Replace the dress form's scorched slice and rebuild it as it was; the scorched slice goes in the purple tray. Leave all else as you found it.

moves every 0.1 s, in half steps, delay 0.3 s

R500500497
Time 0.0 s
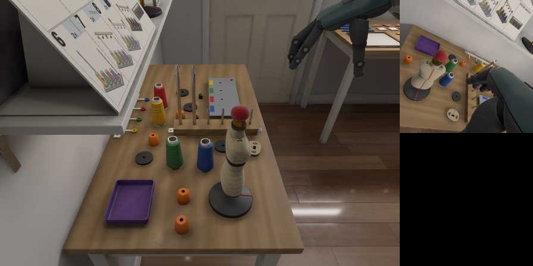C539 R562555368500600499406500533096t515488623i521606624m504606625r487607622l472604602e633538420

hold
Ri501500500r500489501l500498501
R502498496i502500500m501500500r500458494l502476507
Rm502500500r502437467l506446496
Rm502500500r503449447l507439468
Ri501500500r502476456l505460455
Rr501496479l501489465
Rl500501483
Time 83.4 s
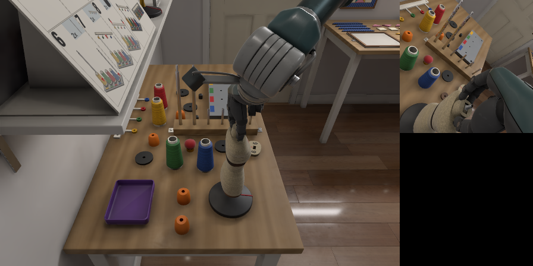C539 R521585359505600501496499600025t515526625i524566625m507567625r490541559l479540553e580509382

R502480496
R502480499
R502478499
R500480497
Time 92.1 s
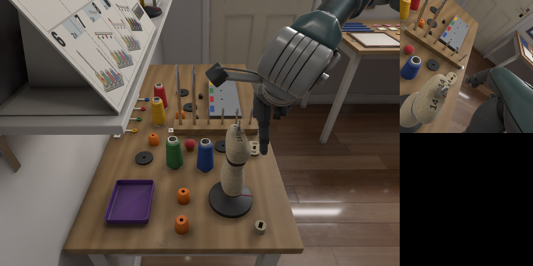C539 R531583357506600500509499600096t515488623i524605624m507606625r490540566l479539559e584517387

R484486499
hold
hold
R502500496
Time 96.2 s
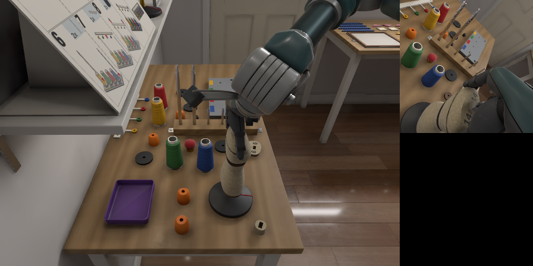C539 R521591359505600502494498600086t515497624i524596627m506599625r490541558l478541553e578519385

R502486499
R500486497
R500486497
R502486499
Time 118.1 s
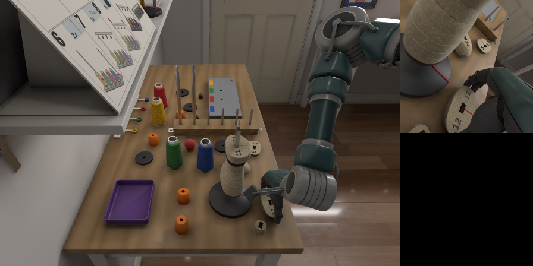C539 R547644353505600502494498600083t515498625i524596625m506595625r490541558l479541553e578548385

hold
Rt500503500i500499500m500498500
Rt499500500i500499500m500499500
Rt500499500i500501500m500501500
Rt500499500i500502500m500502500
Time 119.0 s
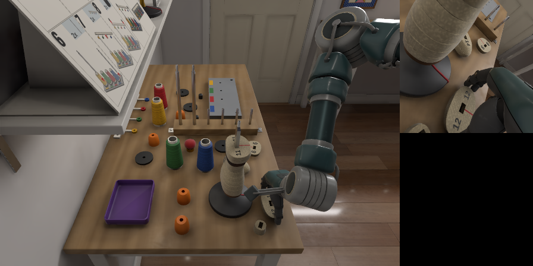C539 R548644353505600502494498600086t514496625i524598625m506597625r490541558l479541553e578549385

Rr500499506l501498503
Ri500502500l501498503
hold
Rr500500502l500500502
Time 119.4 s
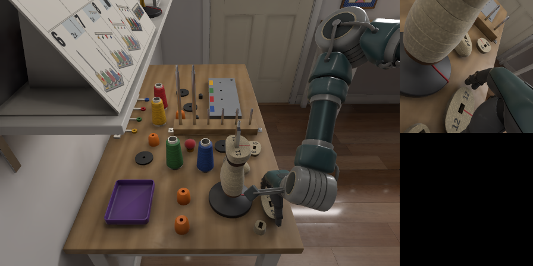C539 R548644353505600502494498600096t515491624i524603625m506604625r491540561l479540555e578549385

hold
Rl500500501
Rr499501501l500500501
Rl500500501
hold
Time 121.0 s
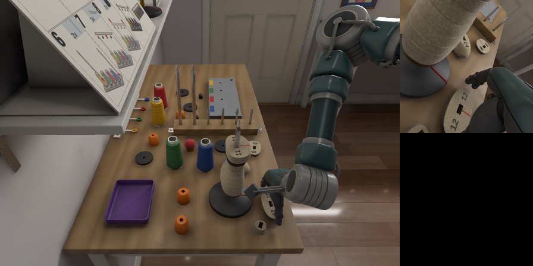C539 R548642353505600502494498600096t515490624i524604625m506604625r490540566l479539559e578548386

hold
hold
hold
R500474497t500505501i500498500m500498500
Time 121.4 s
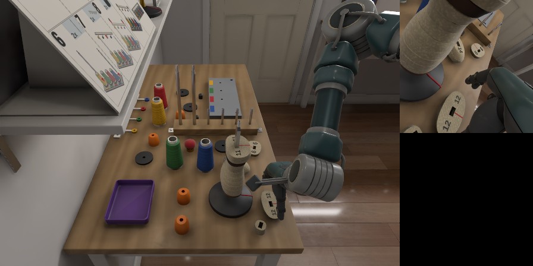C539 R548636353504600502494498600096t515490624i524604625m506604625r490540566l479539559e580545387

R499444498t500509502i500496501m500496500r500500498l500500499
R494414499500500500500t500503501i500498500m500498500r500500499l500500501
R490400500t500499500i500499500m500499500
R481392501r500500501
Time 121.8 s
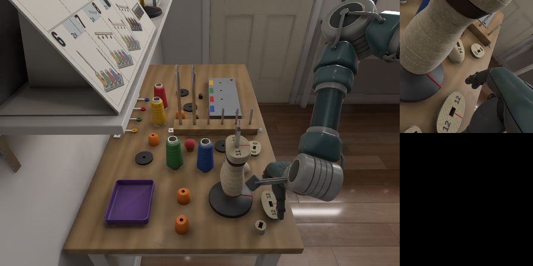C539 R548635353505600502494498600096t515491624i524603625m506604625r490540566l479539559e581544387

R475392503
R469392505e514452502
R465396505
R457398506500502500500
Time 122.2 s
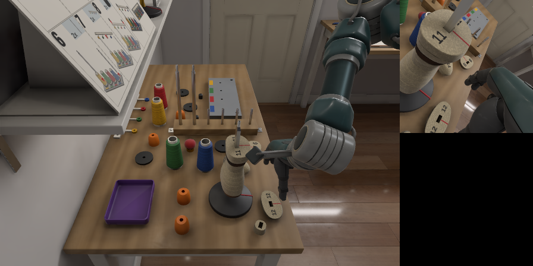C539 R545616354505600502494499600092t515494625i524601625m506601625r490540566l478539560e586536390

R451402507
R441408510e485448486
R435418512e479438481
R436436511e478442479
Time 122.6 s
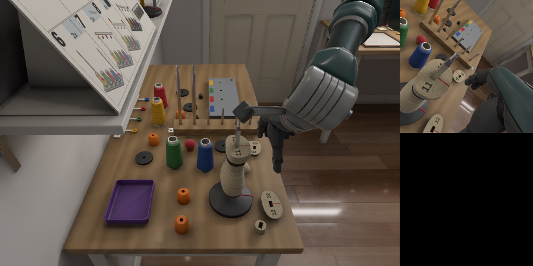C539 R538594355505600502494499600093t515493625i524601625m506601625r490540566l478539560e588527391

R450456509e480464482
R472478505
hold
hold
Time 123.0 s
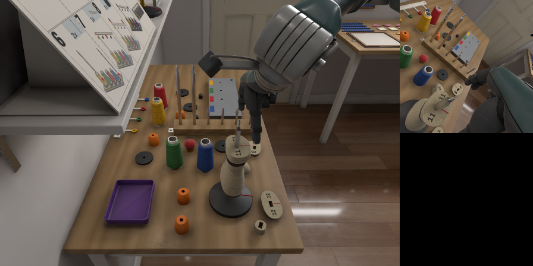C539 R526578358505600501494499600093t515493625i524601625m506601625r490540566l478539560e584516387

hold
hold
R500500497
R500512497
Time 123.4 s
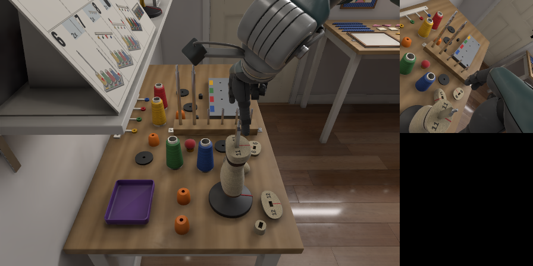C539 R522575359505600501494499600093t515493625i524601625m506601625r490540566l478539560e583514386

R502532499
R503552498
R503564498
R503568498
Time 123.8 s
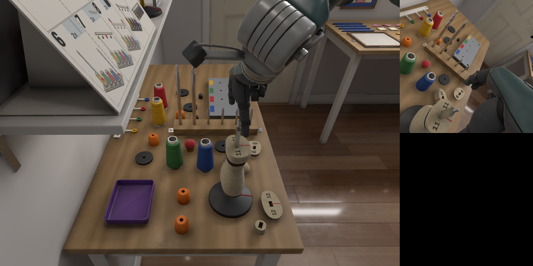C539 R522577359505600501494499600093t515493625i524601625m506601625r490540566l478539560e582514386

R503566498
R503556498
R503542498
R502526496
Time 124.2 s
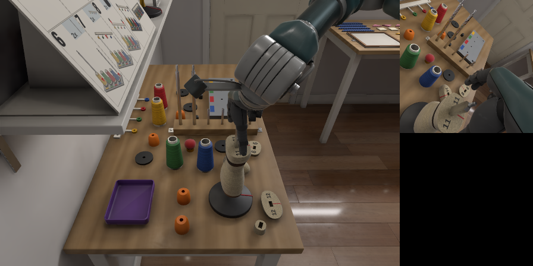C539 R522590359505600501495499600093t515493625i524601625m506601625r490540566l478539560e580519386

R500512497
R500502497502500499500
hold
hold
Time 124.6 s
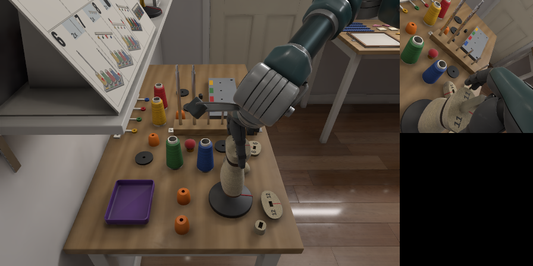C539 R522598359505600501495499600093t515493625i524601625m506601625r490540566l478539560e578523386

Rt500505500i500494500m500494500
Rt500511500i500489500m500488500
Rt500503501i500498501m500498501r500500499l501500499
Rt500499499i500499500m500499500r501500500
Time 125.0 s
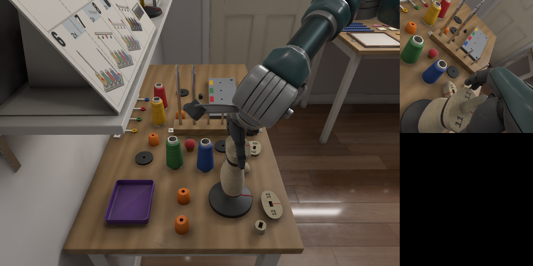C539 R522598359506600502495499600092t515493625i524601625m506601625r490540566l478539560e578523385

Rt500501499i500496500m500496500
Rt500501499i500498499m500496500
Rt500504500i500497500m500496500r499500500
Ri499500500m500499500r499500500
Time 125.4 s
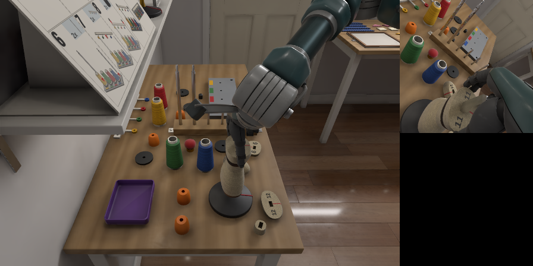C539 R522598359506600502495499600081t515498625i524594626m506595625r490540566l479539559e578523385

Rt500508501i500497501m500497500r499500498l500501498
Ri500497500r500500497l500500497
Rm500497500
Rt500504500r500500497l500500498
Rr500500497l501501498
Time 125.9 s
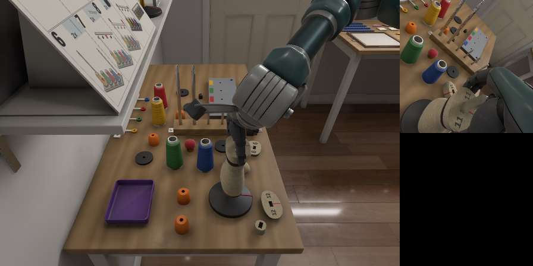C539 R522598359506600502495499600073t515503625i523592626m506591625r490540566l479539559e578523385

Rt500505500m500497500l501501498
Ri500497500r500501497l500501498
hold
hold
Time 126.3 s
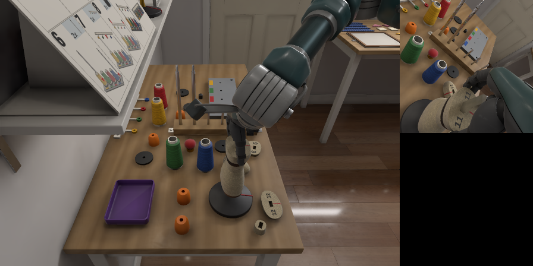C539 R522598359506600502495499600072t515503625i524591625m506590625r490540561l479540555e578523385

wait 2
R502490499t500506500i499497500m500496499r500501499l500500499
R503480498
R502474496e510484503
R500474497
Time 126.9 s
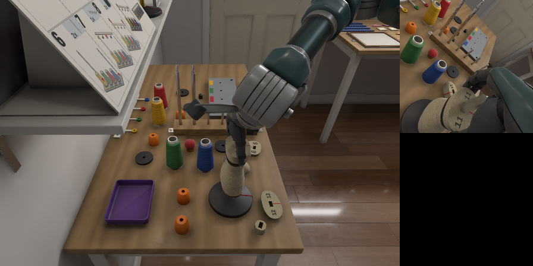C539 R522598359506600502495499600072t515503625i524591625m506590625r490541559l478540554e578523385

R500476497
R500474497
R502474496
R502474496t500505500m500497500
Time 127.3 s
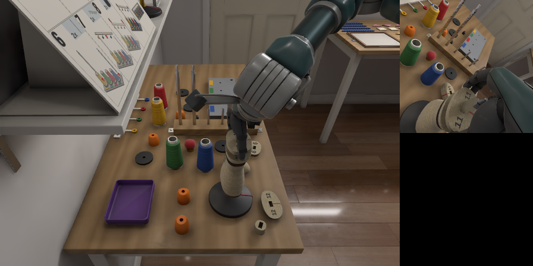C539 R522593359506600502495499600072t515503624i523590625m506590625r490542558l478540553e579521385

R500476497
R500476497r500500501l501500501
R500476497t500504500i500498500m500498500
R503474498t500503500
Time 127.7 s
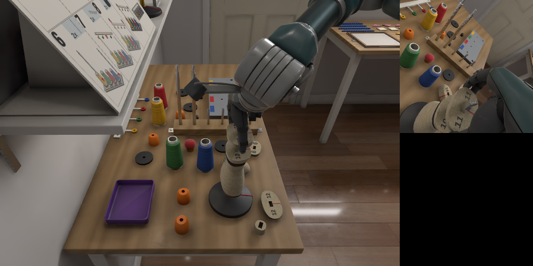C539 R522589359506600502495499600072t515503624i523591625m506590625r490542558l478540553e580519386

R503474498t500502500r500500502l500500501
R500476497i500499500m501499500r500499502l500499502
R500476497t500501500r500499502
R500474497r500499502l501499502
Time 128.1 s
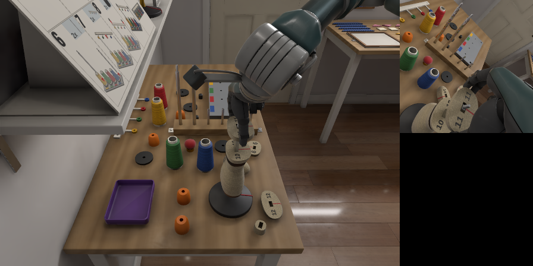C539 R522583359506600502494499600072t515503624i524591625m506590625r490542559l479540554e581518386

R503474498m500499500r500500502
R503474498l500500502
R508470497r500500502
R515468494l500500501
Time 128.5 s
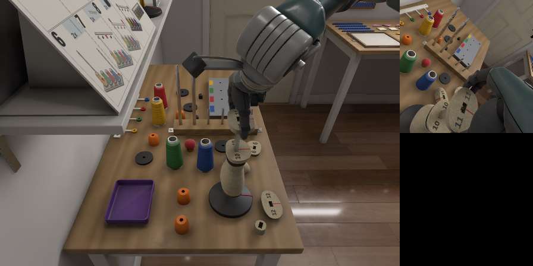C539 R522578359506600502494499600073t515502624i524591625m507590625r490541562l479539556e581516386

R544492486500502500500
R571524482e534512517
R577560480e531524520
R568580482t500501500e518532515
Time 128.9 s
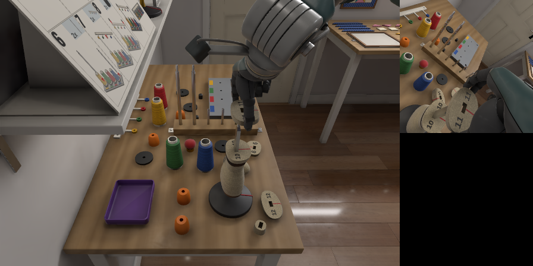C539 R523574358506600502494499600073t515502624i524591625m506590625r490541564l478539558e583514386

R554596484l500500501e505540511
R545600488e501540509
R539604490e493540505
R533604491i500500501
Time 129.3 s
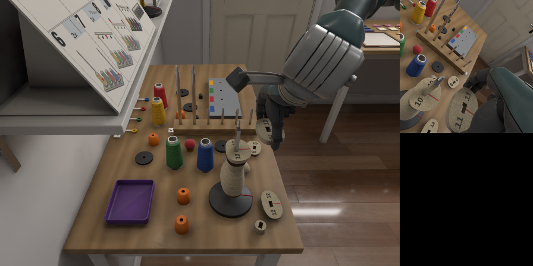C539 R538586355505600502495498600073t515502624i524591625m506590625r490541564l479539558e588519389

R526606492
R520608493
R514608495t501505501i500498500m500498500l501500499
R510604498t501507501i500497500m500497500r500500498l501501498e481560491
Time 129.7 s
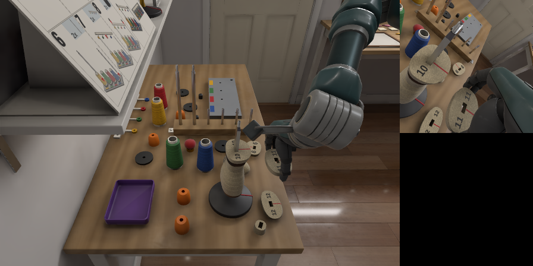C539 R545607354506600502496498600074t515502624i524591625m506590625r490541564l478539559e586527390

R508586497t501507501r500500497
R506564498i500496500m500496500l500500498
R500534497r500500497l500500498
R502512499l500500498
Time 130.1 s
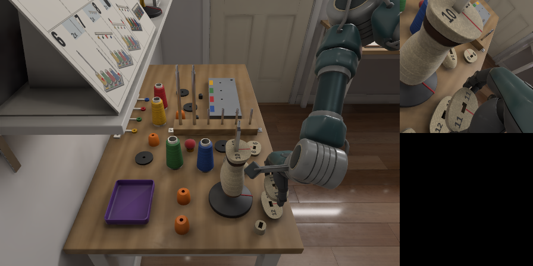C539 R547629353506600502496498600072t516503624i524591626m506590625r490541563l479540557e580538387

Rt500507500r500501498l500501498
hold
R500500497
R500510497500502500500r499501499l500500499e506516501
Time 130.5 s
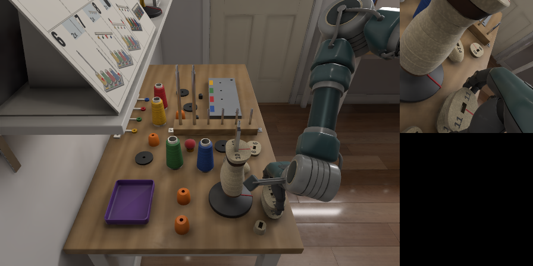C539 R548636353506600502496498600071t516503625i524590626m506589625r490541560l479540555e578543386

R502522499e508526501
R504528499500504500500t500506500i500498500m500497500e506524501
R503528498t500505500e498518497
R502518496m500498500r500500501l501500501
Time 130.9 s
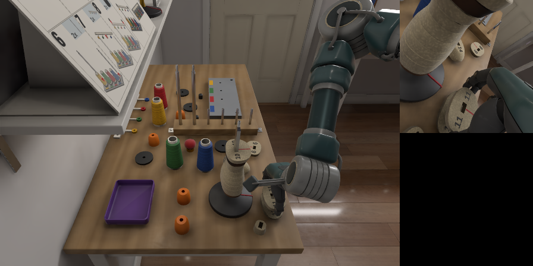C539 R547637353506600502497498600071t516503624i524590626m506589625r490542559l478541554e578544386

R500506497500500500500t500504500r500499501
Rt500503501i499499500r500499502l501500502
Rt500502501m500499500r500499502l500499502
Rt500502500i500499500
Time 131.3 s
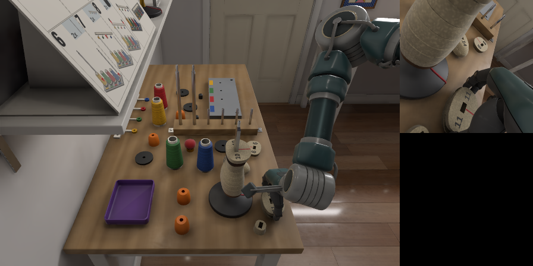C539 R548642353506600502498499600072t516503624i524590625m506590625r490542559l479541554e578548385

Rt500501500i501500500r500500499l500500499
Rt500500499m500501500
Rt500499500i500501500
Rt500498500i500502500m500502500
